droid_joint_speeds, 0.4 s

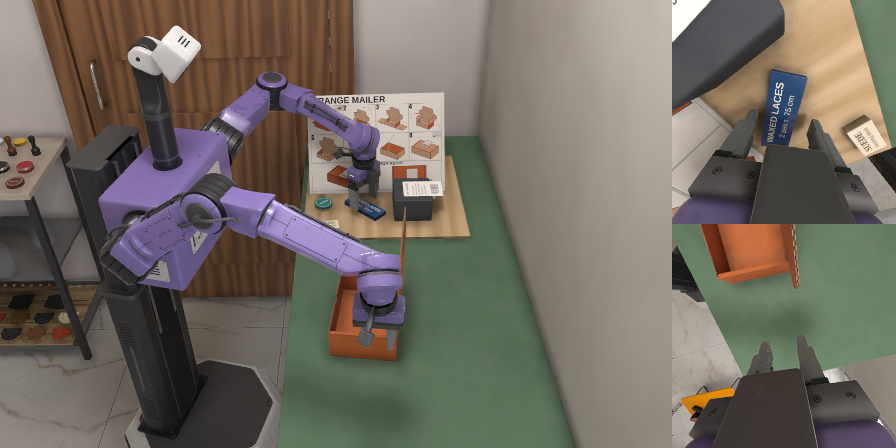R joints 135 3 -6 63 37 -89 -81, 614 -271 1007, -3 16 -99, 99 13 -1, 37. L joints 149 85 22 114 -61 -95 25, 420 418 848, 0 0 -100, -49 -87 1, 72. Torso joints 688. Base. Camera 804 -1181 2000, -23 77 -60, 96 26 -3

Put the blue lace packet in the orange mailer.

[0.00, 0.00, 0.00, 0.00, 0.00, 0.00, 0.00, 0.61, -0.11, -0.04, -0.04, -0.04, -0.11, 0.20, -0.12, 0.23, 0.000, 0.000, 0.000, 0.000]
